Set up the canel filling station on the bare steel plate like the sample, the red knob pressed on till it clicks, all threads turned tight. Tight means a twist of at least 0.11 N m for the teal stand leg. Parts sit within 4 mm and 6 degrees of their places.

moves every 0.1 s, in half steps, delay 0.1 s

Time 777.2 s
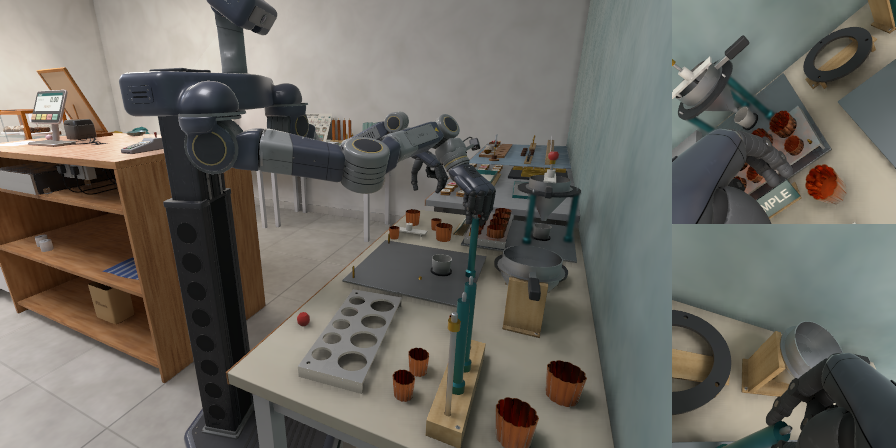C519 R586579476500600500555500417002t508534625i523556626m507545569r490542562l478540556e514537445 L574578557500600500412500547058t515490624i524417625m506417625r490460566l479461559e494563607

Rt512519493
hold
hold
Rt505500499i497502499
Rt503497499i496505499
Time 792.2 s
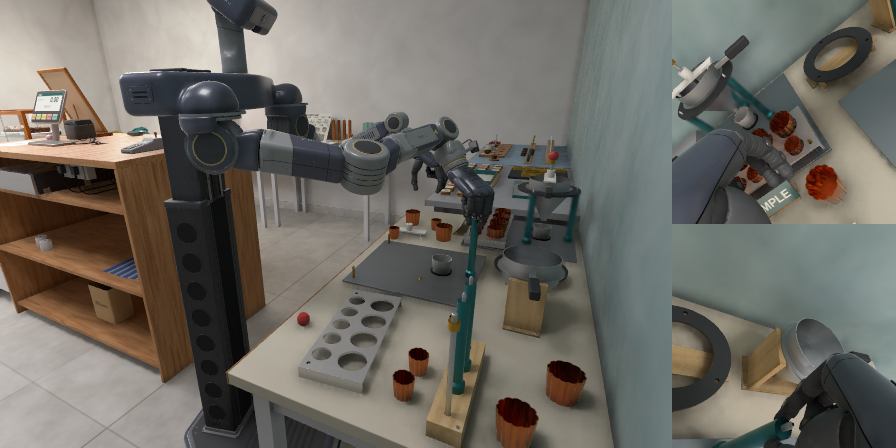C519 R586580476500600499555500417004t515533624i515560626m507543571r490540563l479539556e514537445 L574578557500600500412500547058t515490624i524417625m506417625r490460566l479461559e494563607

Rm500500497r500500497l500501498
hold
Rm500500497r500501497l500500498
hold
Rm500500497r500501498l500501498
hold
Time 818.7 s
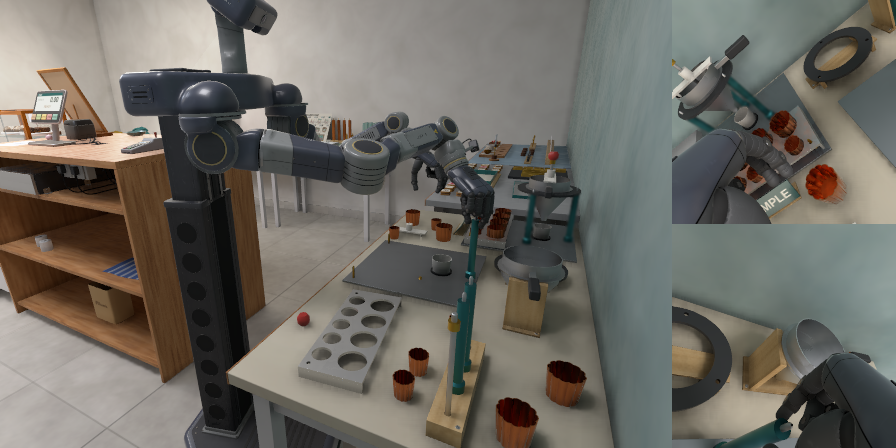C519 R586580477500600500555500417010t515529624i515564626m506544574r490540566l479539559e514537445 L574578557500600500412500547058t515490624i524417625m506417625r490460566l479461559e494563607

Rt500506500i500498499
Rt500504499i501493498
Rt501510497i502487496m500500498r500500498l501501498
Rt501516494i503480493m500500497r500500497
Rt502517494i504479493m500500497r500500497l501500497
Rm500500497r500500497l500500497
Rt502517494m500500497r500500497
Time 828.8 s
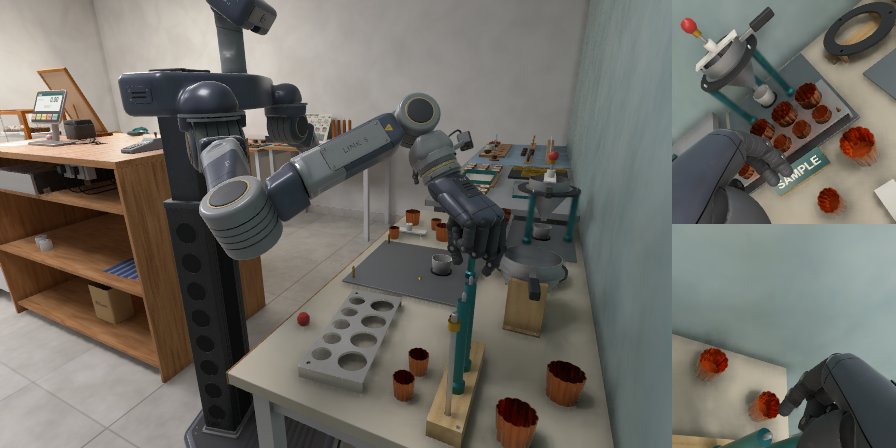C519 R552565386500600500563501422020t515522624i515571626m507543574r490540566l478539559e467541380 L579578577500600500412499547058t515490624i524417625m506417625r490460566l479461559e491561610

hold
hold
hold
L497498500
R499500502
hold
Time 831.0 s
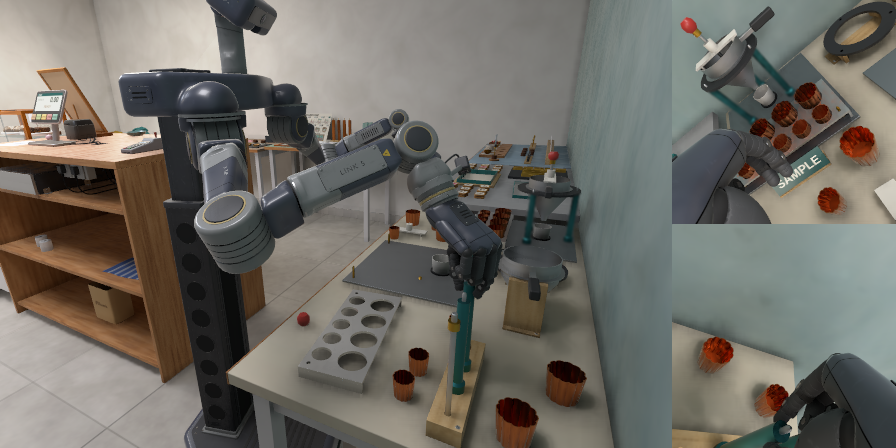C519 R552575385500600500562500422007t515530625i516560626m507543574r490540566l478539559e464547380 L579578577500600500412499547058t515490624i524417625m506417625r490460566l479461559e491561610

Rt503529488i505472486l501501497
R497496500m500500497r500500497
R497480500500498500500t504529488i503472486m500500497r500500497l501500497
R498462509m500500497r500500497l500500498
R504460539501492498500m500500497r500500497l500500498
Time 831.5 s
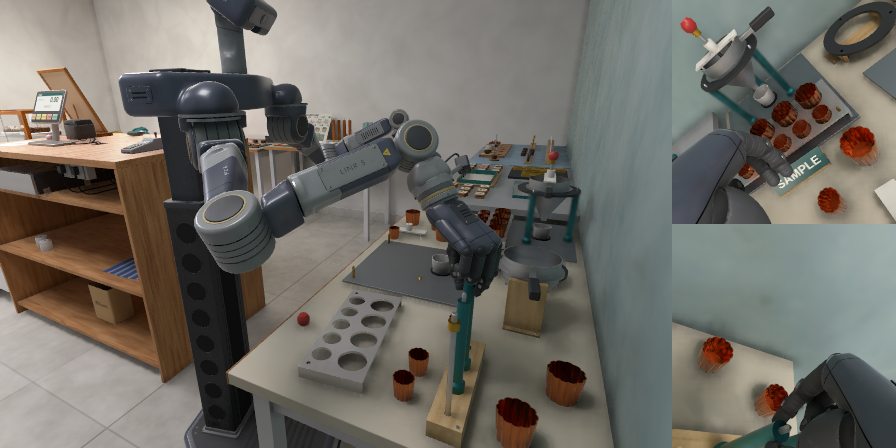C519 R552573385500600500563500422004t514532624i517558625m507543570r490540562l479540556e464546380 L579578577500600501412499547058t515490624i524417625m506417625r490460566l479461559e491561610

R508466573500486500500t505528488m500500497r500500497l500500498e534482509
R510468596500482500500e543480514
R511470604500480500500m500500497r499501498l500501498e551482520
R511472607500480500500e557480525
R511470607500480500500e557478528
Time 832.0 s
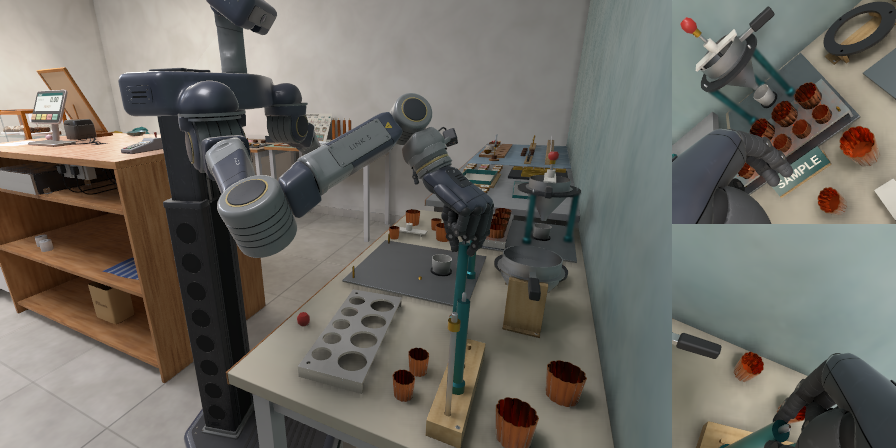C519 R555564405500600500572500431004t515532624i516558625m507544566r490540558l479540553e474541383 L579578577500600501412499547058t515490624i524417625m506417625r490460566l479461559e491561610

R511472607500480500500m500501498r500501499l500501499e559480535
R510476608500480500500e560480541
R512480610500478500500
R512482610503478500500t505528488r500501499
R512486610503480500500
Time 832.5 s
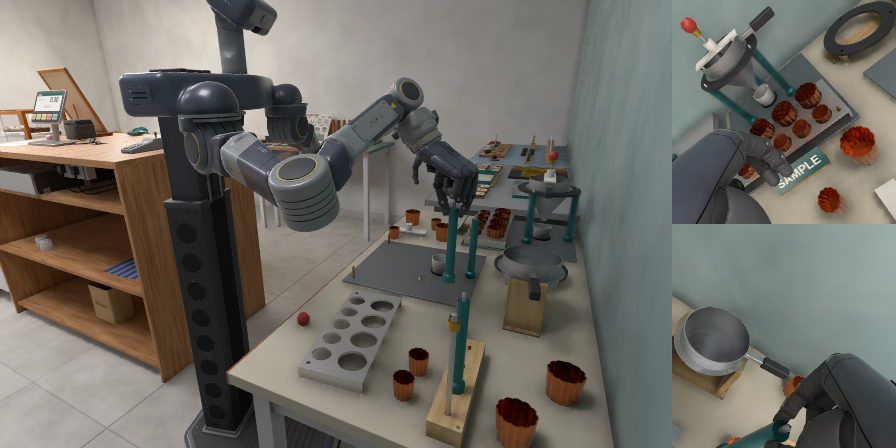C519 R559558435500600499585500447004t515532624i516558625m507545563r490541557l478541551e490536393 L579578577500600501412499547058t515490624i524417625m506417625r490460566l479461559e491561610

R512490610500480500500e554484561
R512494610500478500500e548482562
R510498608501478498500e542486562
R511502607501478498500e540490568
R511504607500480500500e536494570
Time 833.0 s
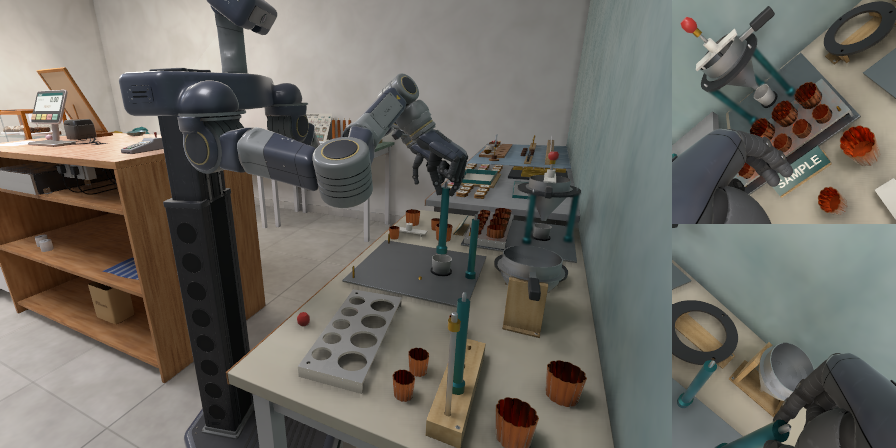C519 R563556466500600500594500465004t515532624i516558625m507545563r490542556l478541551e504532409 L579578577500600500412499547058t515490624i524417625m506417625r490460566l479461559e491561610

R512506610500480500500e532494575
R511508607501478498500e527498575
R511522601501480498500e521504573
R508542589501482498500e514514563
R504564559501488498500e504530537
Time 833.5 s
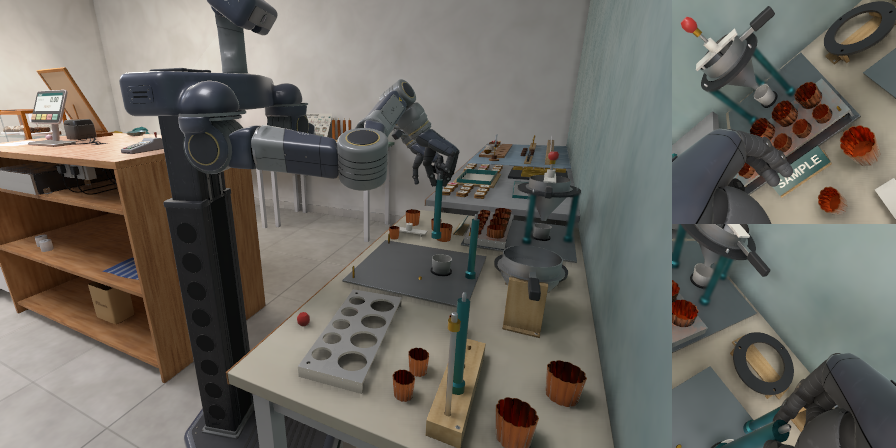C519 R568559496499600500599501484004t515532624i516558625m507545563r490542556l478541551e513531430 L579578577500600500412499547058t515490624i524417625m506417625r490460566l479461559e491561610

R501576527501494498500e497540513
R498568506e494536501
R497546497
R497520497
hold
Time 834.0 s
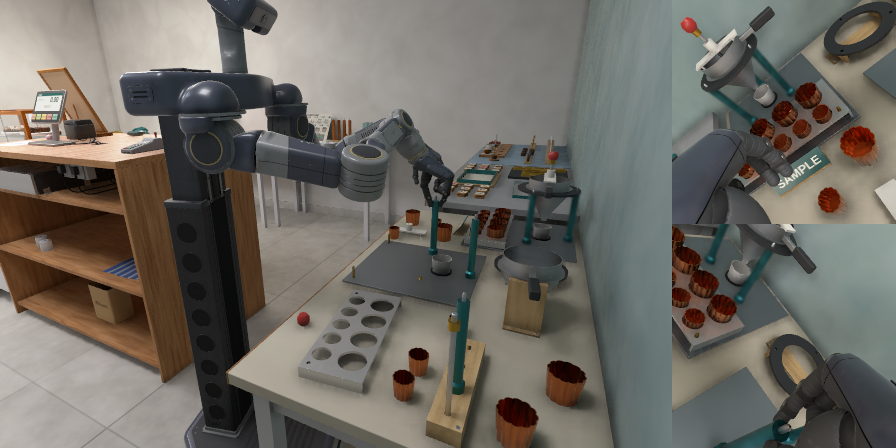C519 R569576504500600500599500490004t516532624i516558625m507545563r490542556l478541551e513539435 L579578577500600500412499547058t515490624i524417625m506417625r490460566l479461559e491561610

hold
hold
hold
hold
hold
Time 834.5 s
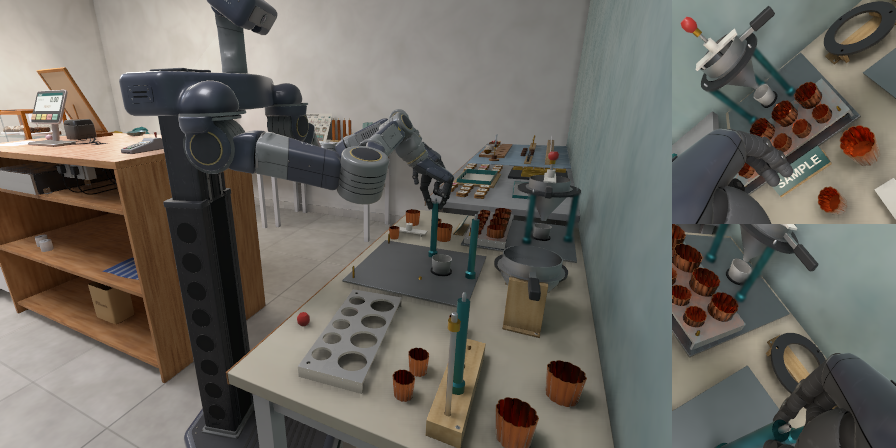C519 R569577504500600500599500490004t516532624i516558625m507545563r490542556l478541551e512539435 L579578577500600500412499547058t515490624i524417625m506417625r490460566l479461559e491561610

R497498497
hold
R498498496
hold
R497498497
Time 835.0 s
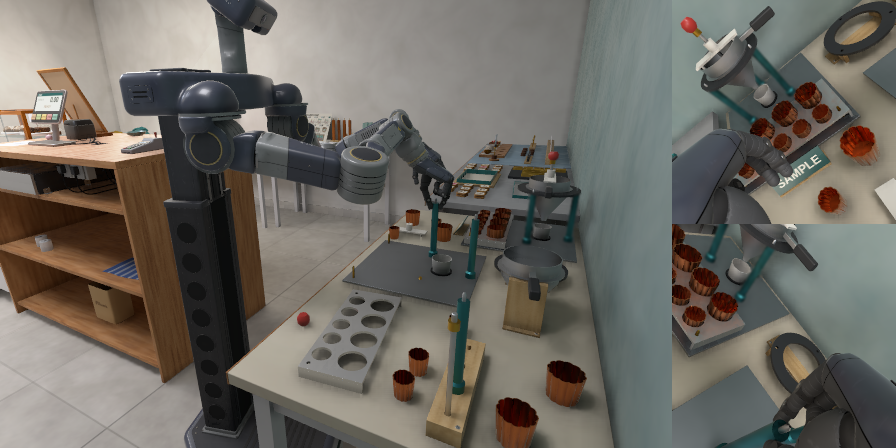C519 R569577504500600500599500490004t516532624i516558625m507545563r490542556l478541551e512539434 L579578577500600500412499547058t515490624i524417625m506417625r490460566l479461559e491561610

hold
R497500500
R499502502
R500502500
hold
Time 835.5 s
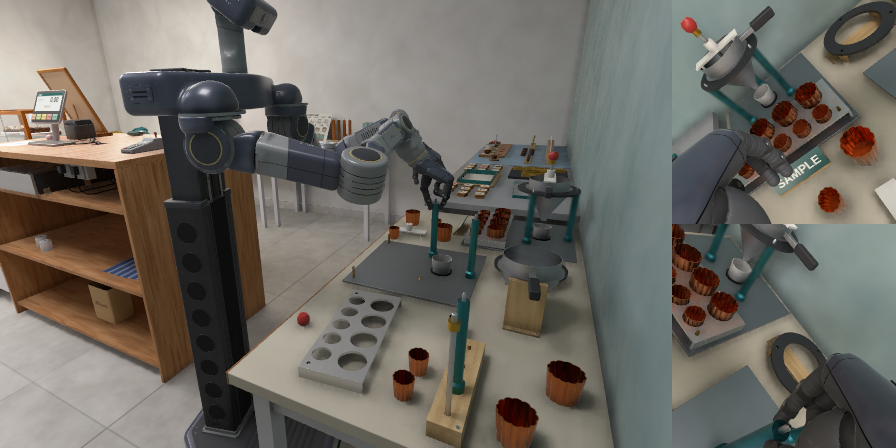C519 R569578504500600500599500490004t516532624i516558625m507545563r490542556l478541551e512540435 L579578577500600500412499547058t515490624i524417625m506417625r490460566l479461559e491561610

R498502499
R497508500t505528488i505473487r500501499
R496508499500518500500
R497502497500550500500
R496502499500574500500e509488572
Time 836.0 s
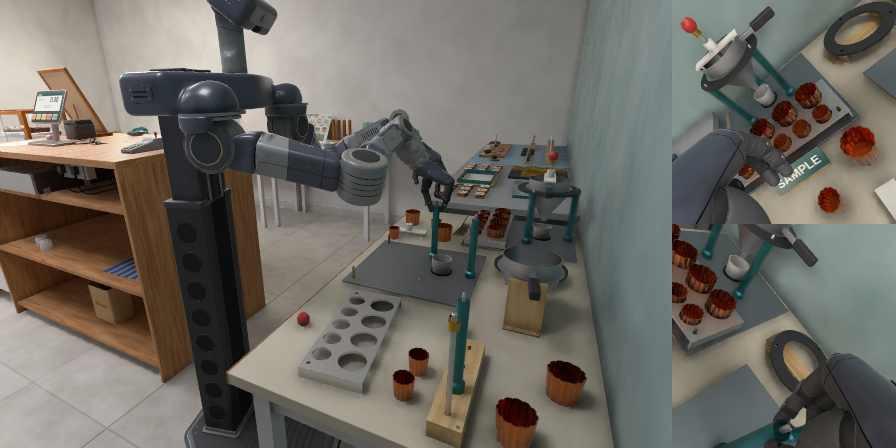C519 R569579504500600500599500484004t515532624i516559625m507545563r490543556l478541551e512540436 L579578577500600500412499547058t515490624i524417625m506417625r490460566l479461559e491561610

R497502497500582500500
R497500497500564500500
R497494497500530500500
R497490497500508500500
R498486499
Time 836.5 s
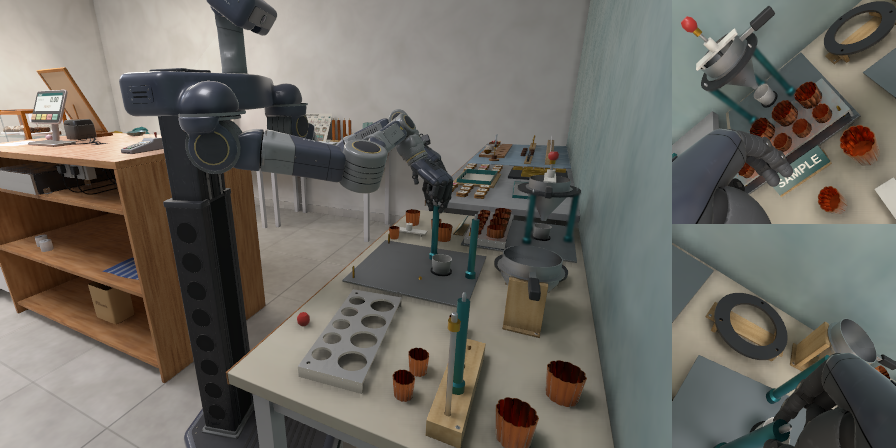C519 R569579504500600500576500435004t515532624i516558625m507545563r490543556l478541551e514538451 L579578578500600500412499547058t515490624i524417625m506417625r490460566l479461559e491561610

R498486499
hold
hold
hold
R498494499
R498500499
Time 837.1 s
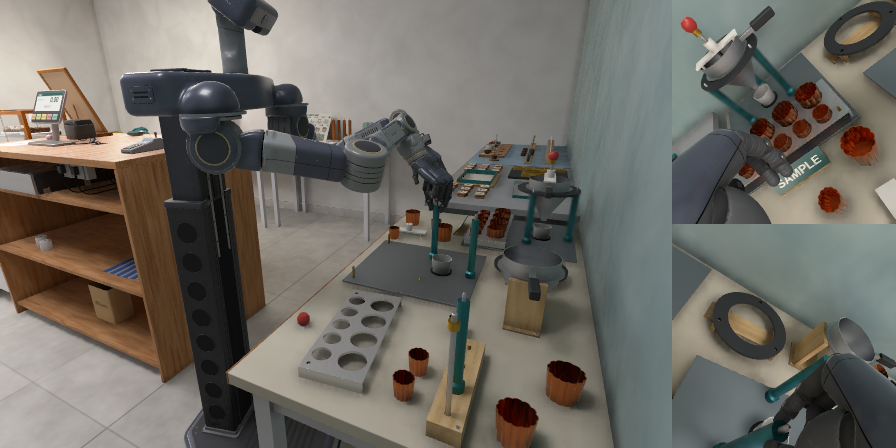C519 R569579504500600500576500435004t516532624i516558625m507545563r490543556l478541551e514538452 L579578577500600500412499547058t515490624i524417625m506417625r490460566l479461559e491561610

R497500497
hold
R498500499
hold
Rt502516495i503484494m500500501
Rt500501499i500499499m500500502r500499501l500500501
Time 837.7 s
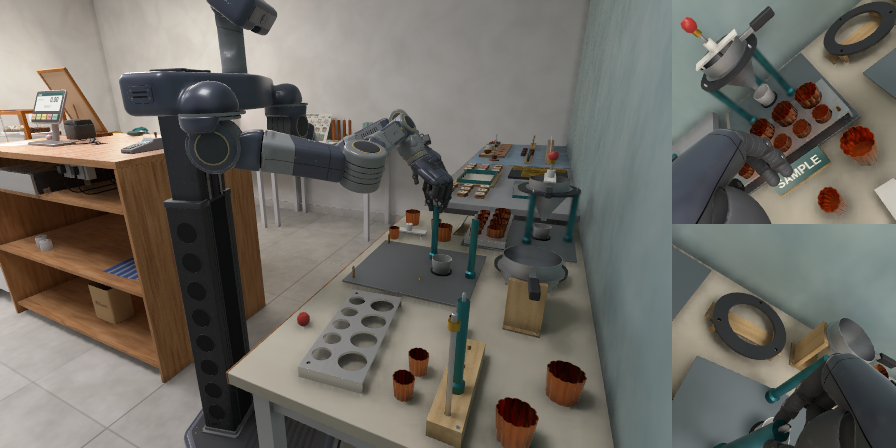C519 R569579504500600500576500435004t516532624i516558625m507545563r490543556l478541551e514539452 L579578577500600500412499547058t515490624i524417625m506417625r490460566l479461559e491561610

Rt500495500i500505500m500500503r500499502l500499502
Rt497497500i503504500r500499503
Rt493500500i508501500m500500502l501499502
Rt489504500i511497500r500500502l501500502
Rt489506500i509494500m500500502
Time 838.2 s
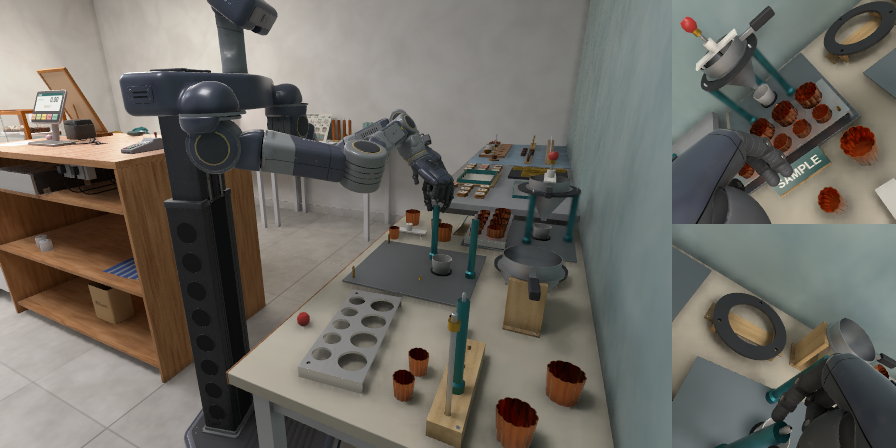C519 R569579504500600500576500435010t510529624i522562625m507544566r490541559l478540553e514538452 L579578577500600500412499547058t515490624i524417625m506417625r490460566l479461559e491561610

Rt496507500i503493500r500500501
Rt505511499i496488497r500500501l500500501
Rt512516497i493484494m500500501
Rt515511498r500500501
Ri495487495
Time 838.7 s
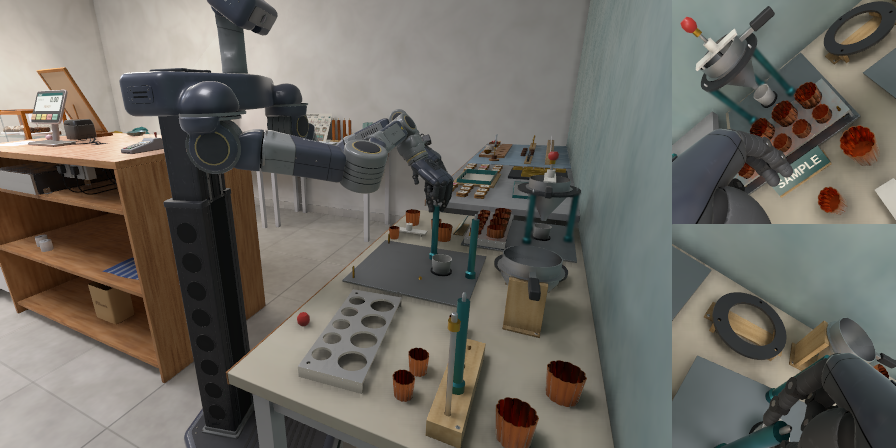C519 R569579504500600500576500435000t505537624i526554625m507544568r490542561l478540555e514538452 L579578577500600500412499547058t515490624i524417625m506417625r490460566l479461559e491561610

Rt514511497i494486494l500500501
Rt513512496m500500501
Rt513514495i495484493
Rt513516494
Rt513518493i497483492
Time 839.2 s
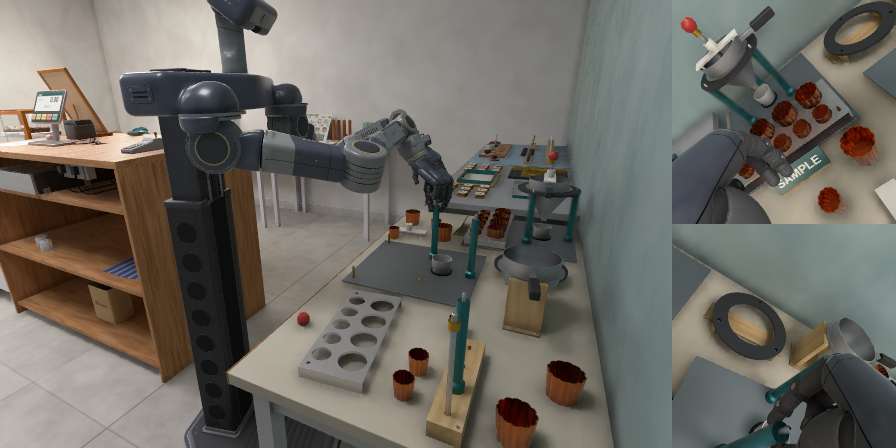C519 R569579504500600500576500435002t509533624i522556626m507544569r490542561l478540556e514538452 L579578577500600500412499547058t515490624i524417625m506417625r490460566l479461559e491561610

hold
Rt511519493
Rt504500500i499500500
Rt504498500i500503500r500500501
Rt503496500i499505500
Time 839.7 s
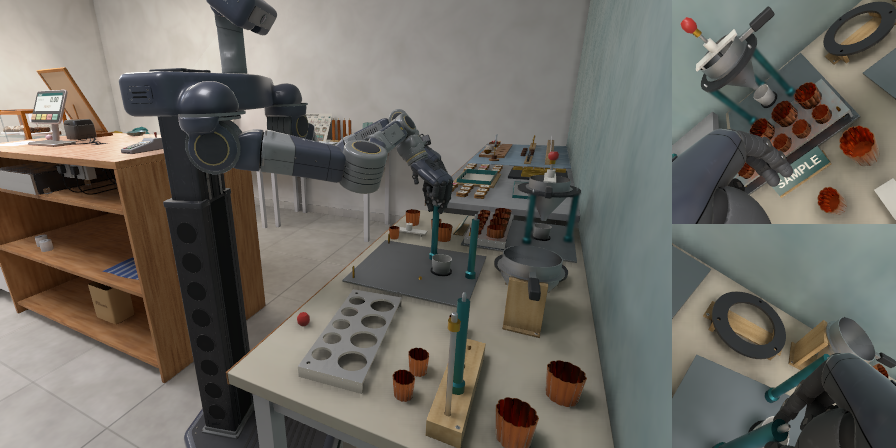C519 R569579504500600500576500435006t514531624i516559626m507545569r490542561l478540556e514539451 L579578577500600500412499547058t515490624i524417625m506417625r490460566l479461559e491561610

Rt501497499i501503499
Rt494499499i505501499
Rt489502500i510498500
Rt487505500i511495500
Rt492507500i507493500
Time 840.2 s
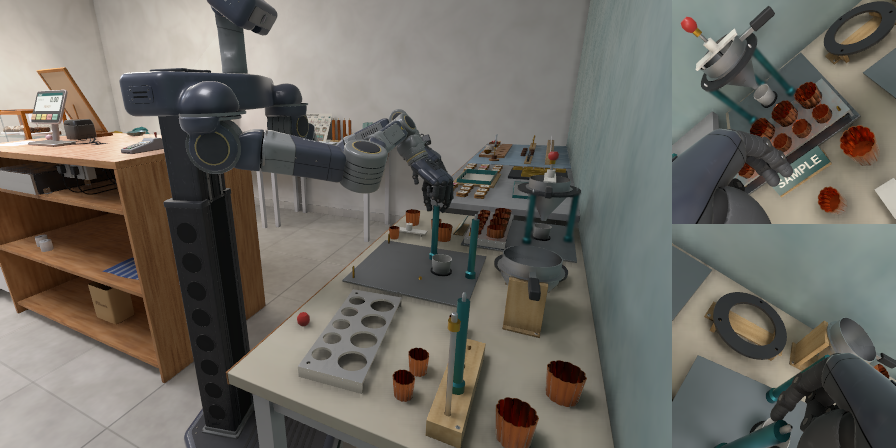C519 R569579504500600500576500435009t508529624i523561625m507545569r490542562l478540556e514539452 L579578577500600500412499547058t515490624i524417625m506417625r490460566l479461559e491561610

Rt501510499i500490498
Rt510515498i494485496
Rt513516497i493483494
Rt514510498i494487495
Rt514511497i494487494
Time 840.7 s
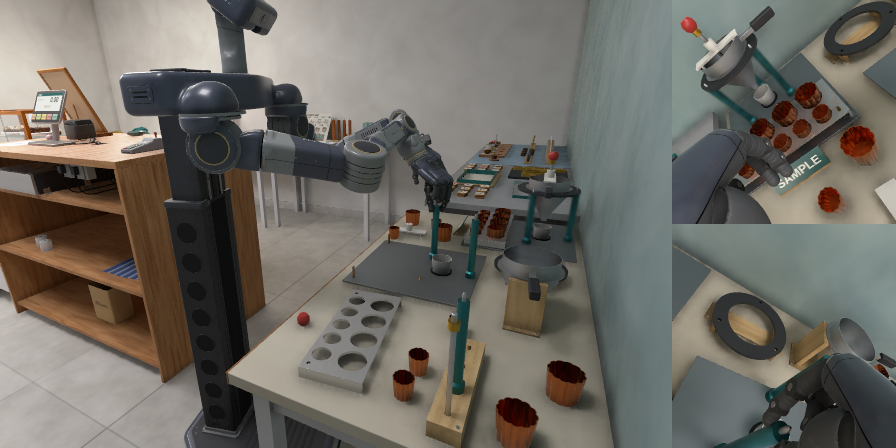C519 R569579504500600500576500434000t506537624i527554626m507545569r490542562l478540556e514538452 L579578577500600500412499547058t515490624i524417625m506417625r490460566l479461559e491561610

Rt514512496i493486493
Rt514514495
Rt513516494
Rt512518493
Rt511519493i498483492
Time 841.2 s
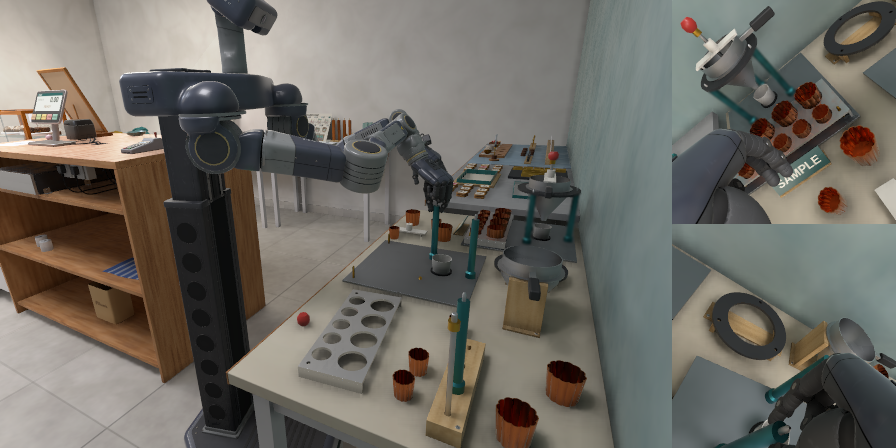C519 R569579504500600500576500435003t511532624i521557626m507545569r490542562l478540556e514538452 L579578577500600500412499547058t515490624i524417625m506417625r490460566l479461559e491561610

Ri498482492
hold
Rt503499500i500501500
Rt502496499i499504500
Ri499504500
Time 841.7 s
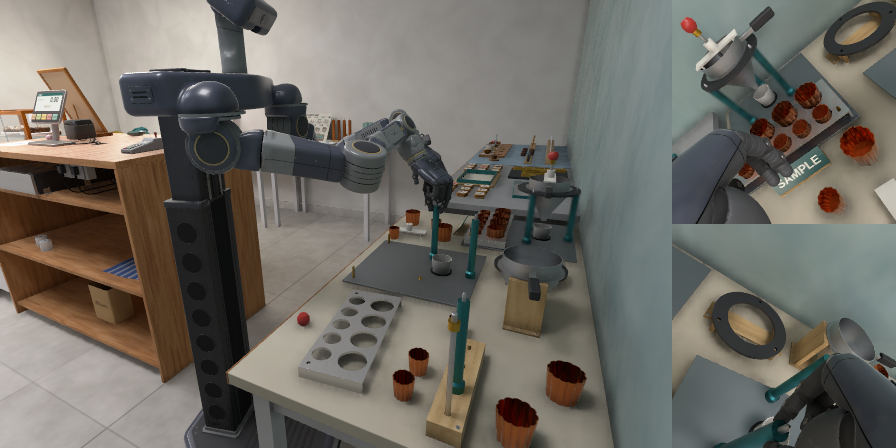C519 R569579504500600500576500435007t515530624i516559626m507545569r490542562l478540556e514539452 L579578577500600500412499547058t515490624i524417625m506417625r490460566l479461559e491561610

Rt497498500i503503500
Rt491501500i509500500
Rt487504500i512496500
Rt489506500i510494500
Rt497508500i502492499
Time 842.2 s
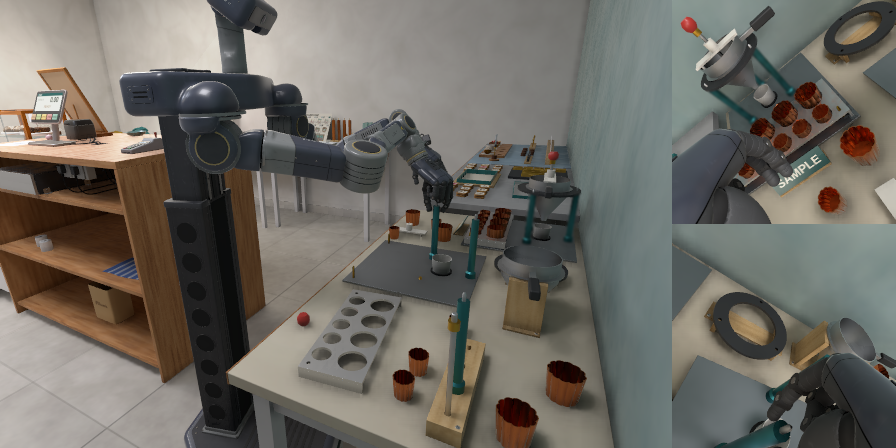C519 R569579504500600500576500435007t506530624i526560626m507545569r490542562l478540556e514539452 L579578577500600500412499547058t515490624i524417625m506417625r490460566l479461559e491561610

Rt507513498i495487496
Rt513516497i493483494
Rt515511498i494487495
Ri494487495
Rt514512497i494486494
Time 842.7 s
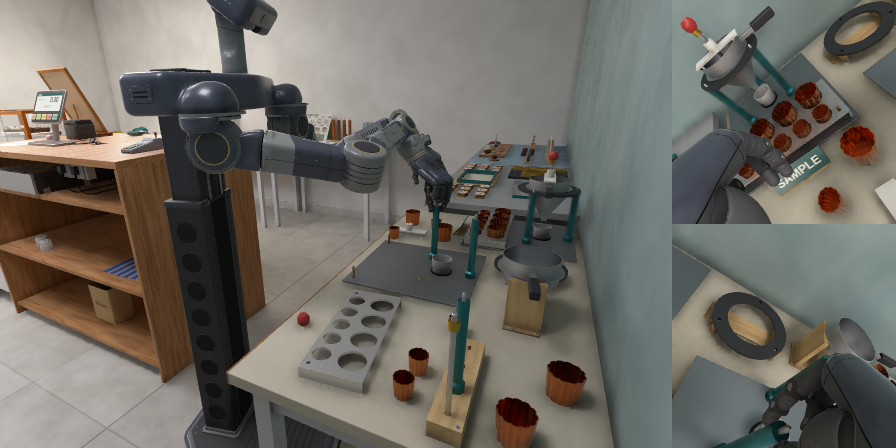C519 R569579504500600500576500435000t507536624i526555626m507545569r490542562l478540556e514538452 L579578577500600500412499547058t515490624i524417625m506417625r490460566l479461559e491561610

Rt513513496i495485493
Rt513515494i495484492
Rt513516494
Rt512518493i496483492
hold
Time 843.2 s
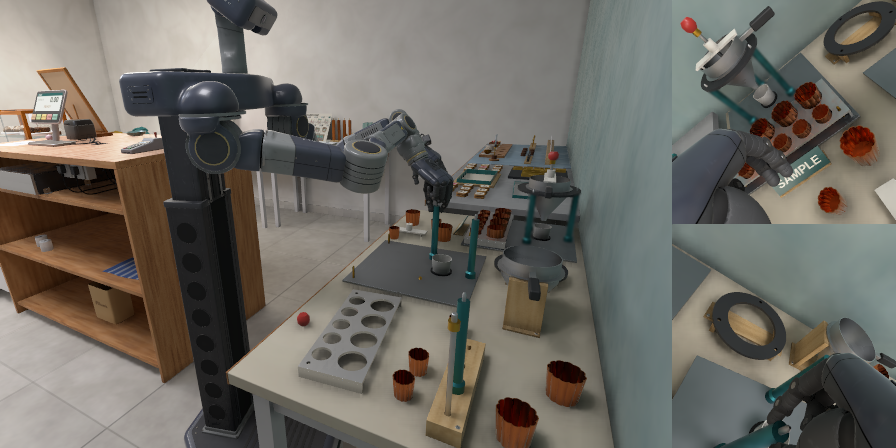C519 R569579504500600500576500435003t510533624i522557626m507545569r490542562l478540556e514539452 L579578577500600500412499547058t515490624i524417625m506417625r490460566l479461559e491561610

hold
Rt505500500i498500500
Rt503497500i498503500
Rt503496499i499504499
Rt499497499i501503499
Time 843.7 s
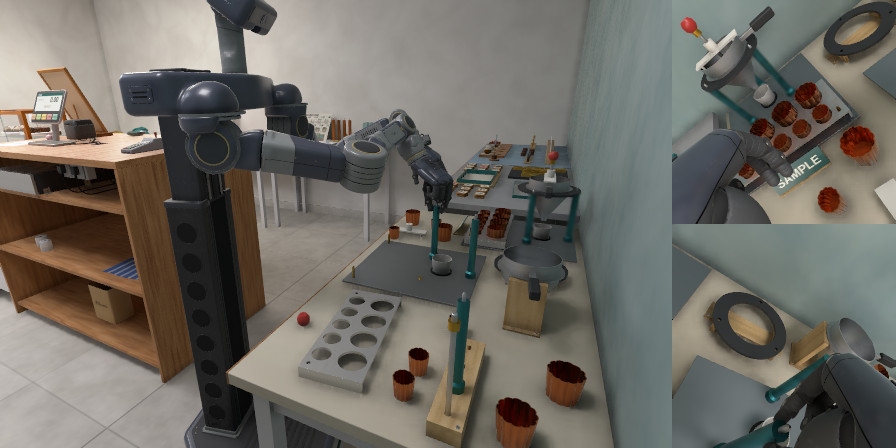C519 R569579504500600500576500435008t516529625i515560626m507545569r490542562l478540556e514539452 L579578577500600500412499547058t515490624i524417625m506417625r490460566l479461559e491561610

Rt493500500i506501500
Rt488503500i511498500
Rt488506500i511495500
Rt494507500i506493500
Rt503511499i498489498
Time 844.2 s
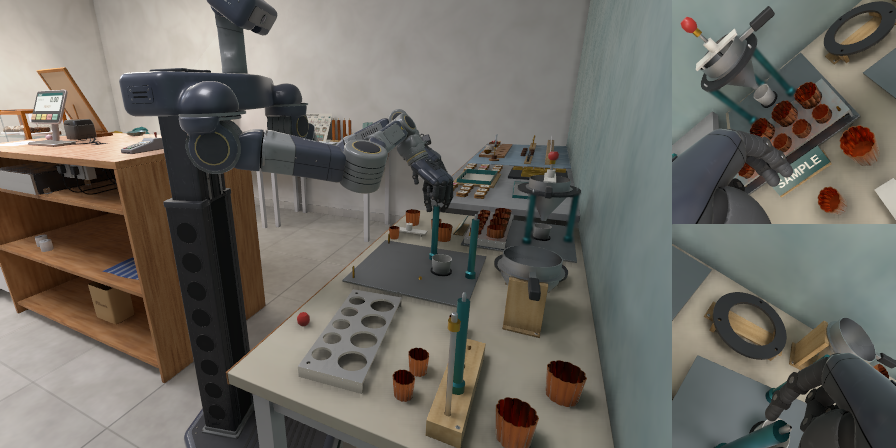C519 R569579504500600500576500435005t504531624i528559625m507545569r490542562l478540556e514539452 L579578577500600500412499547058t515490624i524417625m506417625r490460566l479461559e491561610

Rt511515497i493484495
Rt513516496i493483493
Rt514511498i494487495
Rt514511497i494487494
Rt514512496i493486493
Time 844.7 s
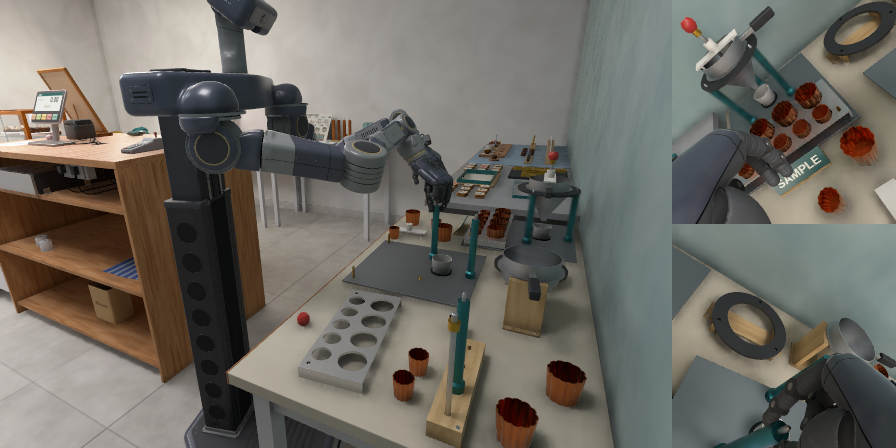C519 R569579504500600500576500435000t507536624i525555626m507545569r490542562l478540556e514539451 L579578577500600500412499547058t515490624i524417625m506417625r490460566l479461559e491561610

Rt513514495
Rt513516494
Rt512518493
Rt511519493
Ri499482492
